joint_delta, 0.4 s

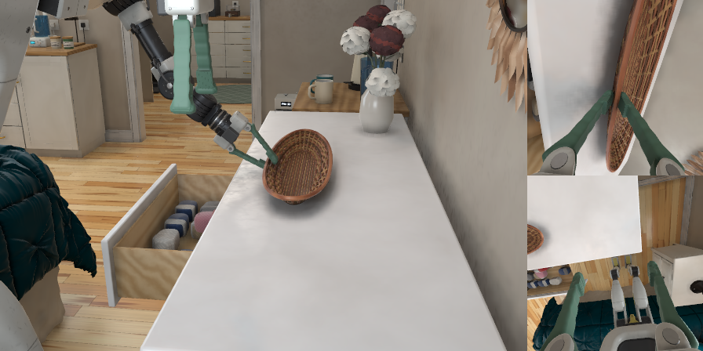R joints 155 -5 -112 102 -56 36 -160, 432 39 1169, 0 0 -100, 0 -100 0, 124. L joints 4 89 -42 97 21 -7 -3, 466 664 858, 77 1 -64, 64 0 77, 9. Torso joints 501. Camera 641 -743 1331, -13 93 -34, 99 13 -1

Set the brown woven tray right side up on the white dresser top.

R500501500501500500500500 L492512494510514496506521
